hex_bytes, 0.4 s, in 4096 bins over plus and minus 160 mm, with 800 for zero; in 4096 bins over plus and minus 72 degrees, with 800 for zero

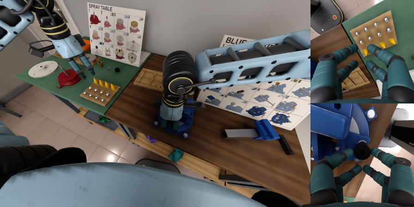R 49 361 166, 0 100 0, -11 0 -99, 30, tips 18 -23 130, 19 23 131, -19 9 127, -19 -8 127. L -277 274 335, 0 100 0, -66 0 75, 16, tips 19 17 131, 19 -16 131, -19 -16 131, -19 16 131. Base. Camera 455, 0 83 56, 100 0 0

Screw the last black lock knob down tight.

8628BD8068027FF24FC6380081B80D8007CB80180087D834800776834800800800800800800DB3800800800800800800800800800800800800800800800
